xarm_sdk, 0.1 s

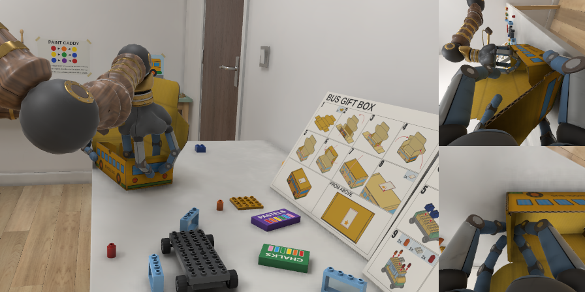R 628 -147 46, 22 5 -98, 66 73 18, 18, tips 0 -25 173, 16 2 172, 4 13 173, -23 -2 172. L 601 67 105, 11 -99 -13, -67 2 -74, 124, tips 0 97 179, 46 0 178, 0 -47 178, -111 -5 177. Base. Camera 191 -1131 371, 53 82 -23, 84 -53 6
right.set_servo_cartesian([628.1, -146.8, 46.1, 169.4, 7.2, 136.4])
right.set_gripper_position(80)
right.move_thumb(0.0, -25.1, 173.2)
right.move_index(16.5, 1.6, 172.1)
right.move_middle(3.5, 13.0, 172.8)
right.move_ring(-23.2, -2.0, 172.5)
left.set_servo_cartesian([601.2, 67.1, 105.0, -100.1, -41.5, -166.8])
left.set_gripper_position(540)
left.move_thumb(0.0, 97.1, 178.6)
left.move_index(46.5, -0.2, 177.8)
left.move_middle(-0.1, -46.8, 178.0)
left.move_ring(-110.7, -4.8, 176.5)
base.move(0.0, 0.0, 0.0)

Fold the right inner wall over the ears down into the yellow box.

right.set_servo_cartesian([628.0, -146.7, 46.1, 169.5, 7.2, 136.5])
right.set_gripper_position(15)
right.move_thumb(0.0, -17.8, 168.8)
right.move_index(4.5, -1.6, 164.9)
right.move_middle(-1.5, -3.2, 161.6)
right.move_ring(-9.8, 1.3, 165.4)
left.set_servo_cartesian([601.4, 67.4, 104.9, -100.3, -41.1, -166.7])
left.set_gripper_position(474)
left.move_thumb(-1.0, 92.0, 179.6)
left.move_index(46.3, -0.2, 177.4)
left.move_middle(-0.1, -46.9, 178.1)
left.move_ring(-99.8, 1.4, 180.4)
base.move(0.0, 0.1, 0.0)
